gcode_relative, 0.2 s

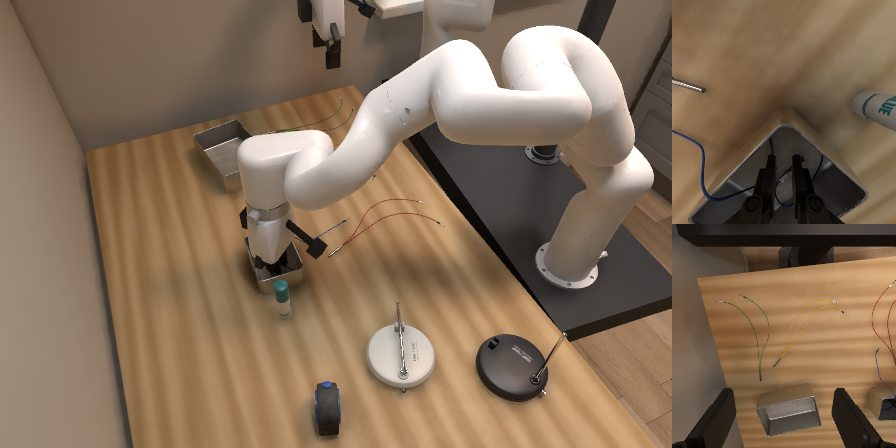R 425 -184 248, 0 0 -100, 0 100 0, 89. L 646 183 42, 0 0 -100, 69 72 0, 16. Camera 722 800 817, -21 -64 -74, -95 31 0

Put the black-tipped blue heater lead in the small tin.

T2 G91 G1 X-0.1 Y0.0 Z14.0
